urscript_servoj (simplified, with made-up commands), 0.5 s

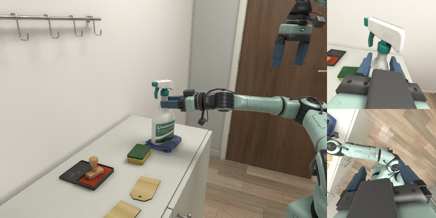R joints -62 22 -19 64 -12 104 41, 296 28 374, 0 0 -100, 0 -100 0, 94. L joints -46 97 -114 114 -35 -28 118, 516 383 196, 71 68 -17, 69 -72 -1, 53. Torso joints 324. Camera -277 728 500, 86 -36 -36, -38 -93 2
right: servoj([-1.0791, 0.3914, -0.3325, 1.1122, -0.2021, 1.8229, 0.7075])
right: rq_move(0)
left: servoj([-0.8069, 1.6935, -1.9871, 1.9879, -0.6182, -0.4926, 2.0602])
left: rq_move(112)
set_torso([0.324])

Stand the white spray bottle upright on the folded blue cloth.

right: servoj([-1.0760, 0.3941, -0.3329, 1.1118, -0.2003, 1.8211, 0.7053])
left: servoj([-0.9607, 1.4445, -2.0102, 2.2198, -1.0002, -0.6930, 1.9975])
